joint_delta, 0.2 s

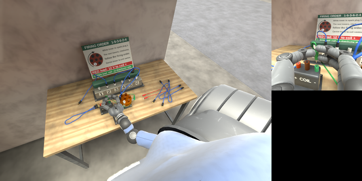R joints -13 24 -30 112 39 -5 103, 691 -232 143, 100 -7 3, -7 -100 -4, 3, tips 0 -15 159, 15 6 161, -15 14 161. Torso joints 938. Base. Head -38 50. Camera 114 -53 900, 50 -40 -77, -62 -78 0

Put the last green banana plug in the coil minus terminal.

R501501501499496496502497t500504497i500496498m500496498 B500500500
